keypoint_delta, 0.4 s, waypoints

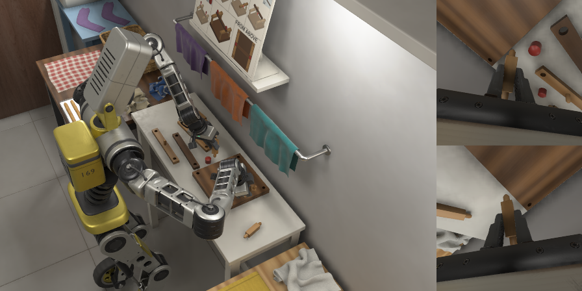R 129 1381 1167, 35 89 29, -9 -28 96, 19. L 1 1381 1398, 43 89 14, -78 29 55, 19. Base. Camera 1485, 1 70 71, 100 -1 0

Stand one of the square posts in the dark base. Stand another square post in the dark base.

R482518534558458528549476490 L519516470550460536512479546 B500500500
